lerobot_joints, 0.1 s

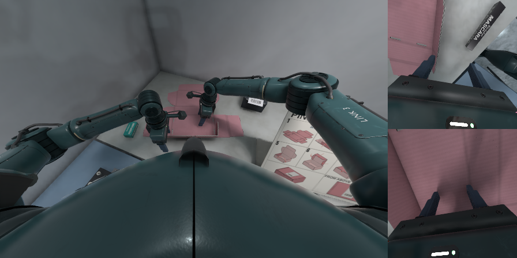R joints 77 13 -108 62 96 -57 -43, 534 -35 27, 1 20 -98, 100 1 1, 65. L joints 49 37 -68 117 60 -97 -18, 364 115 95, -1 -5 -100, -100 -1 1, 79. Torso joints 452. Base. Head 0 56. Camera 100 0 568, 56 0 -83, 0 -100 0
{"right_j1.pos": 77.1, "right_j2.pos": 13.1, "right_j3.pos": -107.7, "right_j4.pos": 62.4, "right_j5.pos": 96.3, "right_j6.pos": -56.8, "right_j7.pos": -43.2, "right_grip.pos": 59, "left_j1.pos": 49.1, "left_j2.pos": 36.8, "left_j3.pos": -67.8, "left_j4.pos": 116.5, "left_j5.pos": 60.4, "left_j6.pos": -97.1, "left_j7.pos": -18.3, "left_grip.pos": 72, "t1.pos": 452.0, "forward.pos": 0.0, "left.pos": 0.0, "turn_left.pos": 0.0, "pan.pos": 0.0, "tilt.pos": 56.0}

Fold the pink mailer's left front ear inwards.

{"right_j1.pos": 75.3, "right_j2.pos": 12.1, "right_j3.pos": -107.6, "right_j4.pos": 59.9, "right_j5.pos": 95.9, "right_j6.pos": -56.0, "right_j7.pos": -44.4, "right_grip.pos": 59, "left_j1.pos": 46.0, "left_j2.pos": 39.8, "left_j3.pos": -69.9, "left_j4.pos": 120.5, "left_j5.pos": 57.2, "left_j6.pos": -96.5, "left_j7.pos": -16.2, "left_grip.pos": 72, "t1.pos": 452.0, "forward.pos": 0.1, "left.pos": 0.1, "turn_left.pos": 0.0, "pan.pos": 0.0, "tilt.pos": 55.9}
